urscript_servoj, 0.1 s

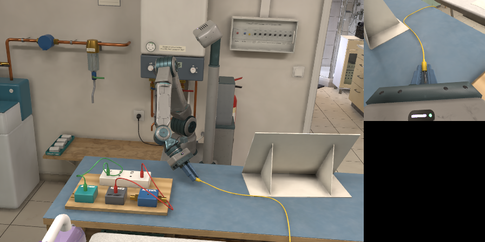R joints -54 22 31 120 65 39 -121, -15 498 899, -66 40 -64, 51 86 0, 13. Torso joints 386. Base. Camera -18 1931 1705, 4 -93 -36, -100 -6 4
servoj([-0.9387, 0.3755, 0.5370, 2.1031, 1.1421, 0.6807, -2.1134])
rq_move(226)
set_torso([0.386])
set_base([0.000, 0.000, 0.0000])

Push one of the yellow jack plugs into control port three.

servoj([-0.9194, 0.3975, 0.5417, 2.1305, 1.1646, 0.6668, -2.1749])
rq_move(255)
set_base([0.000, 0.000, -0.0001])
